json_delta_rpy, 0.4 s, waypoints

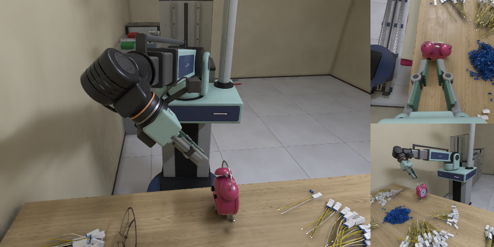R 569 30 160, -8 65 -76, 97 24 10, 17. Base. Camera 958 10 453, -87 -1 -49, -1 100 0

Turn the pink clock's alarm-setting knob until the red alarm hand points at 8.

{"arm": {"position": {"x": -5.3, "y": -18.5, "z": -86.8}, "rotation": {"roll": 24.0, "pitch": 4.9, "yaw": -2.8}}}
